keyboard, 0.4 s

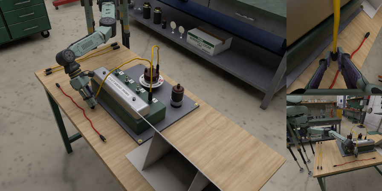R -241 820 858, 46 82 -34, -19 -28 -94, 18. Base. Camera 864, 1 67 74, 100 -1 0

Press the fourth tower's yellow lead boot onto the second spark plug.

> d5 r55 i1 e3 l2 x18
